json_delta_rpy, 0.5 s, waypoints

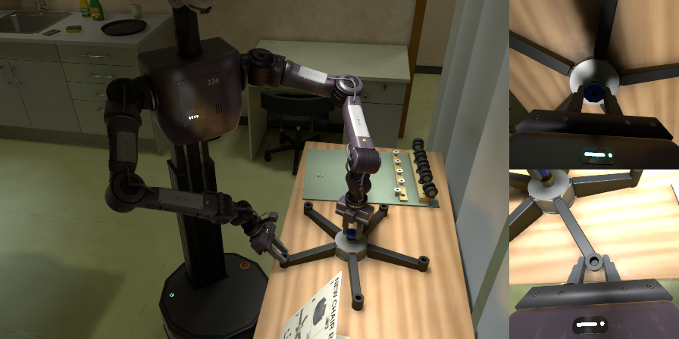R 447 102 46, 40 50 -77, 78 -62 0, 33. L 501 332 81, 0 -1 -100, 89 46 -1, 35. Base. Camera 1361 -419 1127, -74 35 -58, 45 89 -4

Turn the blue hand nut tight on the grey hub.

{"right": {"position": {"x": -0.1, "y": 0.0, "z": -0.1}, "grip": 0.27}, "left": {"position": {"x": -0.6, "y": 0.4, "z": 0.7}, "rotation": {"roll": 0.6, "pitch": -0.2, "yaw": -59.0}, "grip": 0.00}}
